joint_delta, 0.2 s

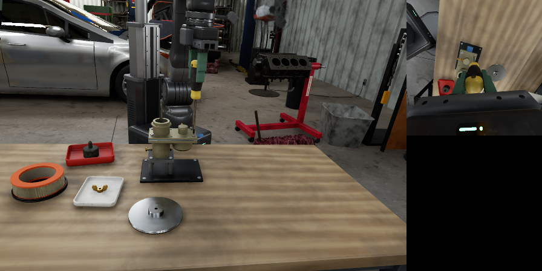R joints 32 17 72 0 91 -100, 397 -288 300, -1 0 -100, 93 -37 -1, 32. Torso joints 385. Base. Camera 863 -846 439, -56 73 -39, 77 63 7

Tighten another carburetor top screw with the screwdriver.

R499501509499489440490 B500500500
